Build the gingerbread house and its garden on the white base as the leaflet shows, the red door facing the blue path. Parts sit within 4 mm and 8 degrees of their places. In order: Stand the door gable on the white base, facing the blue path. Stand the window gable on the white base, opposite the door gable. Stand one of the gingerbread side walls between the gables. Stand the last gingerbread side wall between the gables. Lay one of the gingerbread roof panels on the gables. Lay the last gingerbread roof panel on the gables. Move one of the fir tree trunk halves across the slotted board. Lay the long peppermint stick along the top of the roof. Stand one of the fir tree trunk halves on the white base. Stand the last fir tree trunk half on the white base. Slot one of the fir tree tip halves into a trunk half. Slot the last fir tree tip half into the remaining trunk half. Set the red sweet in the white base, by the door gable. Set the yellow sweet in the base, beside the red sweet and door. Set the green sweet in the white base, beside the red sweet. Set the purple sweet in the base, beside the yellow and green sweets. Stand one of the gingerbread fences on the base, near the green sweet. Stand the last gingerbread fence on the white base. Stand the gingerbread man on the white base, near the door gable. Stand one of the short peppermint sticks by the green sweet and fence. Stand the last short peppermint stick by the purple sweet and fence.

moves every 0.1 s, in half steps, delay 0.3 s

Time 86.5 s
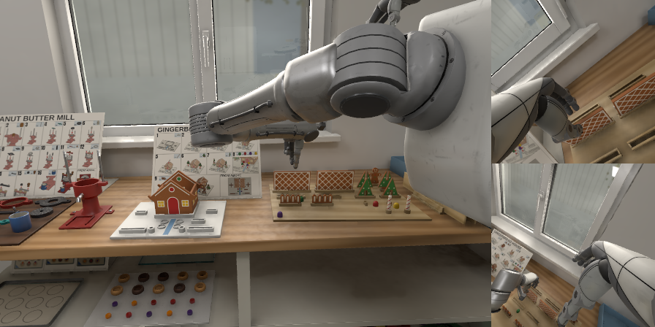C516 R595469482470594513480481596104t509490633i525612635m507613635r489613631e695461460 L543575514500600505496505400028t515472634i526428635m507427635r489457571e477524424

hold
hold
hold
hold
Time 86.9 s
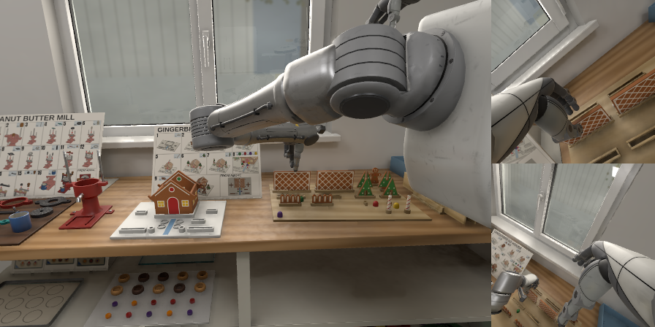C516 R595469481470594513480481596104t509490633i525612635m507613635r489613631e695461460 L543576515500600505496505400028t515472634i526428635m507427635r489457571e477525425

hold
L498498496
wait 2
L498518499i500501500m500501500
L497536501t501496500i500504500m500504500
